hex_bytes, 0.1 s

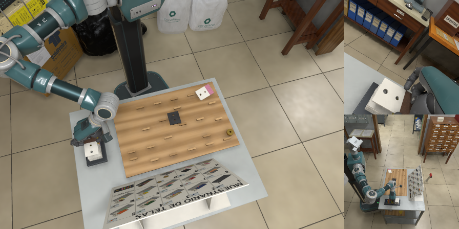R -287 870 284, 0 99 -12, -96 -3 -27, 28, tips 16 18 107, 16 77 108, 6 45 63, -10 43 56, -22 41 51. Base. Camera 946, 3 90 43, 100 -3 0

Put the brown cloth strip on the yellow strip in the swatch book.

80180080F800800800DF3800800800800800800800800800800800800800800800800800800
